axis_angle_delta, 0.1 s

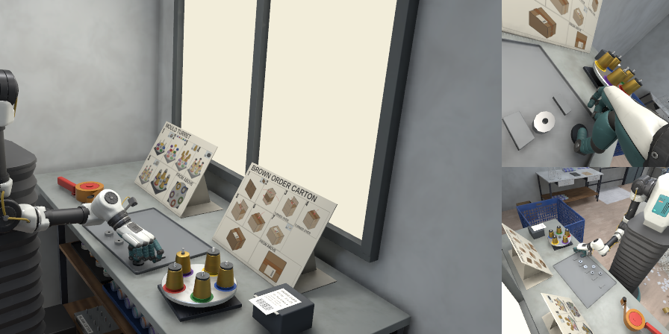R 360 -359 12, 7 -19 -98, 34 -92 20, 28, tips 16 17 107, 16 77 107, 6 44 74, -10 40 66, -22 39 60. Base. Camera -486 -1585 827, 68 66 -31, 71 -70 7

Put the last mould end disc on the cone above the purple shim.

position: -0.1 0.4 1.4; rotation: 0.97 0.24 0.00 1.6; gripper: 2.9; thumb: 0.1 -0.1 0.0; index: 0.0 0.0 0.0; middle: 0.0 0.0 0.0; ring: 0.0 0.0 0.0; little: 0.0 0.0 0.0
base: 0.0 0.0 0.0
